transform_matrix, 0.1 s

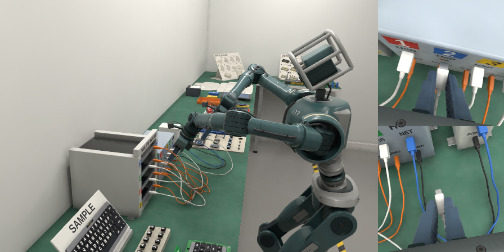R 511 -95 963, 50 0 -87, 1 -100 0, 11. L 621 99 923, 51 1 -86, 0 -100 -1, 15. Base. Camera 276 1489 1544, 18 -93 -31, -98 -20 4
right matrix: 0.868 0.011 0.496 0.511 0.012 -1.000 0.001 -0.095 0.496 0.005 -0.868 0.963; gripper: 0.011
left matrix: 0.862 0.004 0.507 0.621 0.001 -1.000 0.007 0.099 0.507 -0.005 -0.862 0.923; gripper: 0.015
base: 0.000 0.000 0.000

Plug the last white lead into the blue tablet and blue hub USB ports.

right matrix: 0.868 0.010 0.496 0.510 0.011 -1.000 0.001 -0.095 0.496 0.005 -0.868 0.963; gripper: 0.000
left matrix: 0.862 0.005 0.507 0.629 0.002 -1.000 0.007 0.099 0.507 -0.005 -0.862 0.923; gripper: 0.000
